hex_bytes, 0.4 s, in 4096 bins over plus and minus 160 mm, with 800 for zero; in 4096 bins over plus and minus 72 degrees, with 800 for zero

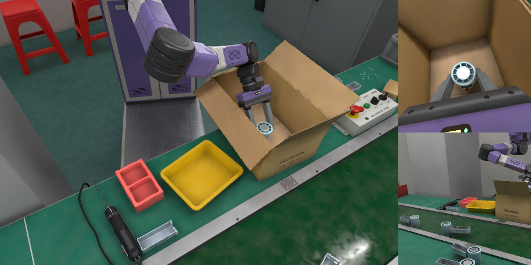R 223 744 668, 29 79 -54, -88 0 -47, 56. Camera 802, 0 75 66, 100 0 0

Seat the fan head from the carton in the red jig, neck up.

89C80772F800800800A2F
